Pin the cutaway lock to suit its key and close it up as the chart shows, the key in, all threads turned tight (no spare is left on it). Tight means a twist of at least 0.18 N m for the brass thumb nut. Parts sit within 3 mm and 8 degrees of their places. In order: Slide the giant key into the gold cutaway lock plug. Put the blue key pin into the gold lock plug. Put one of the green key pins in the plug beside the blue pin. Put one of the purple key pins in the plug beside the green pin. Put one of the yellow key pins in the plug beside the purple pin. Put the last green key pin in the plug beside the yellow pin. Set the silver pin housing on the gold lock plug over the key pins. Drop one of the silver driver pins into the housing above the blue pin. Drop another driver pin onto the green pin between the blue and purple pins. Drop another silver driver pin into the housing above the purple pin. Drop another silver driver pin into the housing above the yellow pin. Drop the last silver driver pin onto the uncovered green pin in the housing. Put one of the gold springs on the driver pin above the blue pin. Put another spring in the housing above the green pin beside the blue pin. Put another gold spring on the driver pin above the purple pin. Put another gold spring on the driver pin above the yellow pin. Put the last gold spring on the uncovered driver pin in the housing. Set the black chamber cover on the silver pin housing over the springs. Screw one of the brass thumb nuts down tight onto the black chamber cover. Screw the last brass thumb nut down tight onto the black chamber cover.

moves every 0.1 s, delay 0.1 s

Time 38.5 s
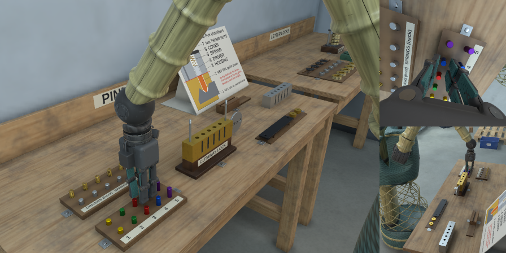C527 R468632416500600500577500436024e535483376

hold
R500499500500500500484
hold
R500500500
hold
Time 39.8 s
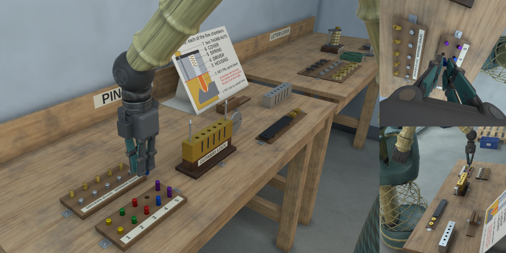C527 R469610418499600500577500436011e548475371

R527467531
R530471535
R531473537e525491511
R531475537
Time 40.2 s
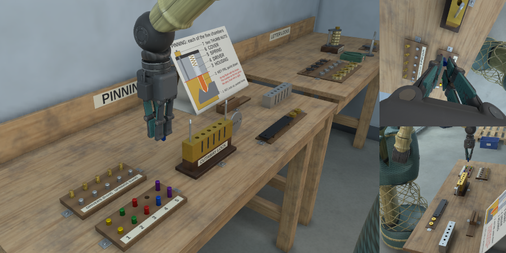C527 R480594431499600499577500436011e563469376

R531478537
R532485538
R531495537e513498515
R524515528
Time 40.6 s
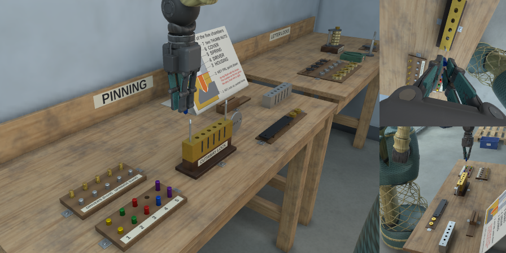C527 R494585448499600499577500436011e574466383

R515532517
R507542509
R502542503e479508515
R500531500e482507509
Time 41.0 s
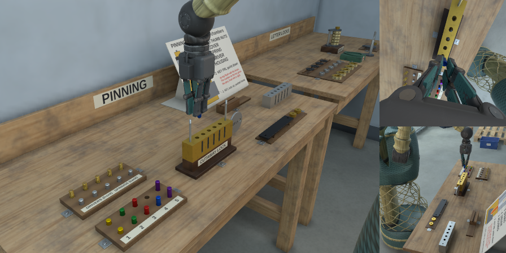C527 R502594457500600499577500436011e572467392

R500519499e489504507
R501508499e496501504
R500503499e499500501
Re500501500
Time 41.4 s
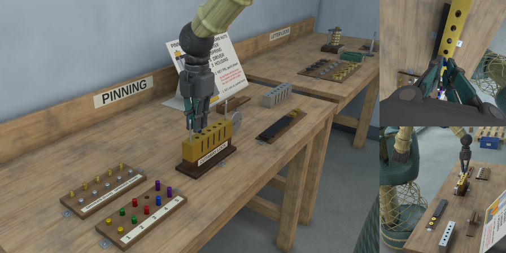C527 R502606458500600500577500436011e567469395

hold
hold
R499500498
R498501496
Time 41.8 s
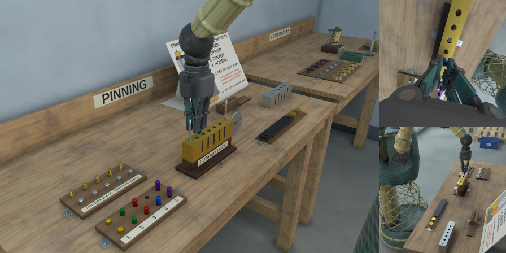C527 R502606457500600500577500436011e567469395

R497501495
R496501495
R497502496
R498503497
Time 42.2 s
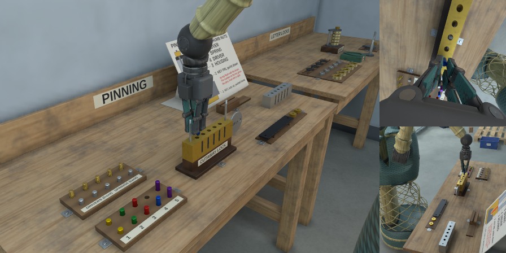C527 R501607456500600500577500436011e566469394

R500504499
R500505500
R500505500
R500505500
